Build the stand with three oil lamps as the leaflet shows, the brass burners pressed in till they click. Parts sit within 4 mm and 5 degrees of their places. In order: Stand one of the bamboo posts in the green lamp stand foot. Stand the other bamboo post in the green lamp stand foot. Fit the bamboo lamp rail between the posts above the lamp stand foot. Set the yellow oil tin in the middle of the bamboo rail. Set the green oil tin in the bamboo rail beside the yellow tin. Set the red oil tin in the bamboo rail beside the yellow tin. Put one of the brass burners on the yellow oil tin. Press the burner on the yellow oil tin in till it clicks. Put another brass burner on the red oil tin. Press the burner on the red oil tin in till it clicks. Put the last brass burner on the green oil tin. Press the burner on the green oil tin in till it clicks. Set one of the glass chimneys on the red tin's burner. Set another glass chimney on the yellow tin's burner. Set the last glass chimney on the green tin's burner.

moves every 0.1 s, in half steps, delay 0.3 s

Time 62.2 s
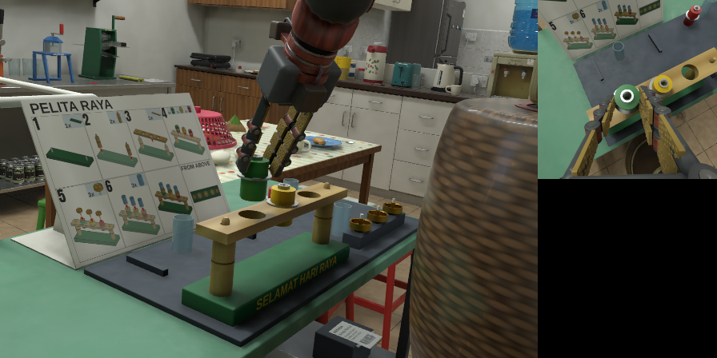C514 R501543450474585546586500550038e557387407

hold
hold
hold
hold
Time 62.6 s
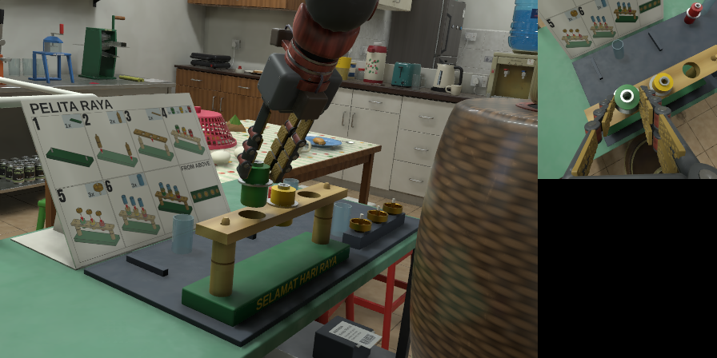C514 R502544450474585546586500550038e556388407

R502500502
R502504502
R502508502
R502508500
R504508500
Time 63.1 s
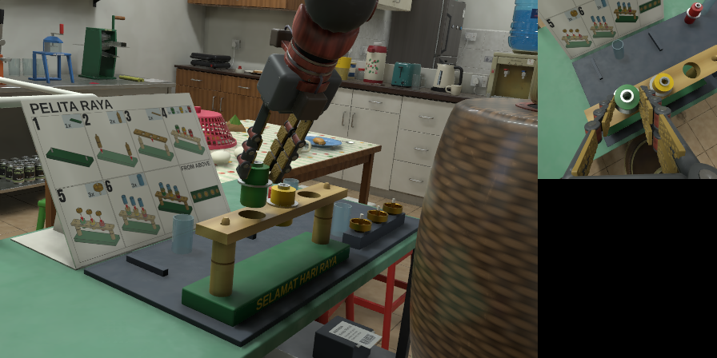C514 R502545450474585546586500550038e556388407

R504508500
R504508502
R504508502e484510505
R504508500
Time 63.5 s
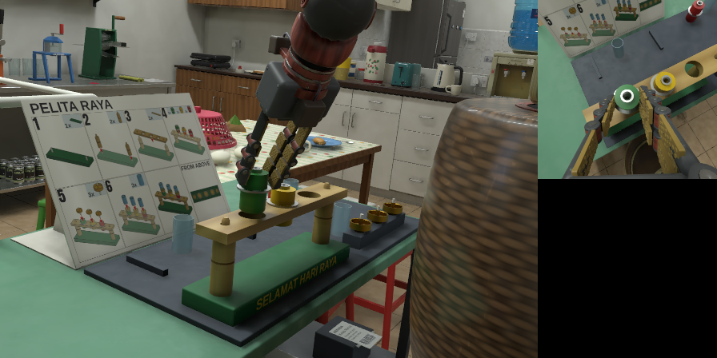C514 R501547450474585546586500550038e555391407

R502508500
R502508500
R502506500500500500500
R504508500
